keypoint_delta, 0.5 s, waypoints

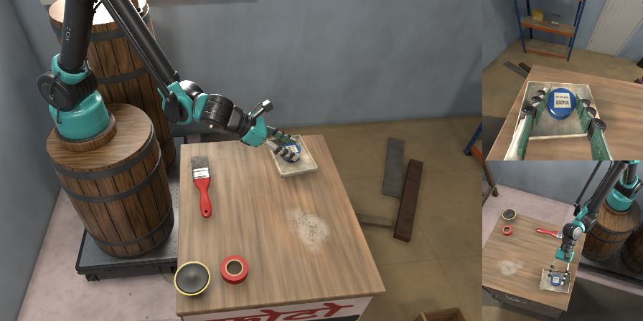R 145 716 755, 83 56 4, 5 0 -100, 51. Camera 754, 0 71 70, 100 0 0

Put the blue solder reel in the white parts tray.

R501500501498500527501500471
